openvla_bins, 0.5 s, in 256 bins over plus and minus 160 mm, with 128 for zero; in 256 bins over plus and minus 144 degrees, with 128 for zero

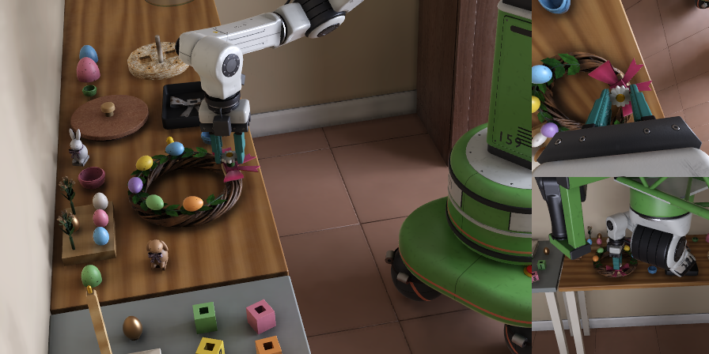R -74 -44 1818, 7 80 60, 99 1 -14, 35. Base. Camera 1117, -7 -80 -60

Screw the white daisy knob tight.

128 128 128 128 132 131 78 128 128 128
